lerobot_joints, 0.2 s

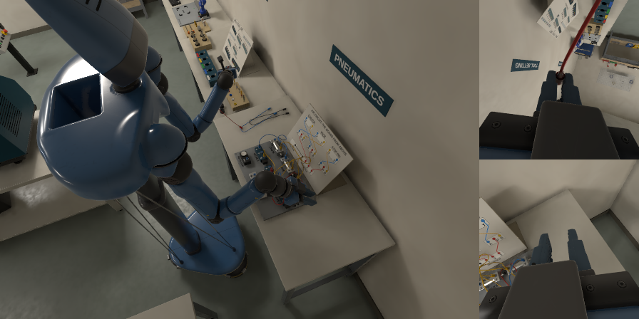R joints 20 5 140 0 -95 0, 505 -372 1217, 72 -26 -65, -34 -94 0, 26. L joints 13 6 132 -52 -86 -141, 458 481 1250, 32 88 -36, -95 31 -7, 11. Torso joints 816. Base. Camera 186 -726 2134, 11 56 -82, 94 -33 -10
{"right_j1.pos": 20.4, "right_j2.pos": 5.2, "right_j3.pos": 139.9, "right_j4.pos": 0.3, "right_j5.pos": -95.3, "right_j6.pos": -0.1, "right_grip.pos": 28, "left_j1.pos": 12.8, "left_j2.pos": 5.6, "left_j3.pos": 131.8, "left_j4.pos": -51.8, "left_j5.pos": -85.8, "left_j6.pos": -140.6, "left_grip.pos": 12, "t1.pos": 816.0, "forward.pos": 0.0, "left.pos": 0.0, "turn_left.pos": 0.0}

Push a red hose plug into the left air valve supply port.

{"right_j1.pos": 20.3, "right_j2.pos": 5.2, "right_j3.pos": 139.9, "right_j4.pos": 0.2, "right_j5.pos": -95.3, "right_j6.pos": -0.1, "right_grip.pos": 28, "left_j1.pos": 10.5, "left_j2.pos": -1.9, "left_j3.pos": 133.5, "left_j4.pos": -44.9, "left_j5.pos": -81.1, "left_j6.pos": -131.3, "left_grip.pos": 0, "t1.pos": 816.1, "forward.pos": 0.0, "left.pos": 0.0, "turn_left.pos": 0.0}
